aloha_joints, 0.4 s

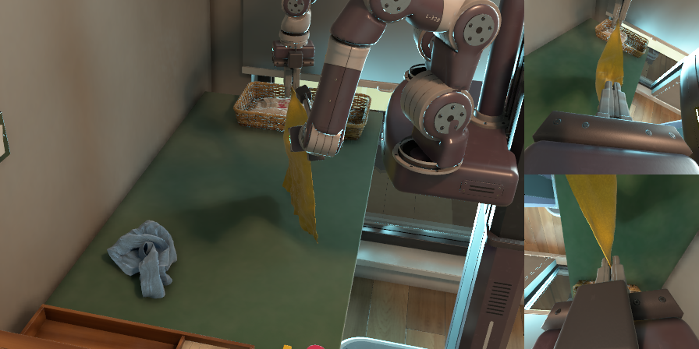R joints -10 8 28 108 0 36 -99, 388 -130 1075, 1 0 -100, 95 33 1, 6. L joints 27 -9 65 113 -107 -63 -162, 305 99 1078, 24 -84 -49, -94 -32 9, 2. Torso joints 808. Base. Camera 127 1312 1744, 19 -83 -53, -97 -24 2
[0.469, -0.154, 1.135, 1.967, -1.862, -1.105, -2.825, 0.02, -0.175, 0.132, 0.495, 1.879, 0.005, 0.626, -1.732, 0.07, 0.808, 0.000, 0.000, 0.000]

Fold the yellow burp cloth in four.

[0.469, -0.154, 1.135, 1.966, -1.862, -1.106, -2.826, 0.00, -0.175, 0.132, 0.495, 1.879, 0.005, 0.626, -1.732, 0.07, 0.808, 0.000, 0.000, 0.000]
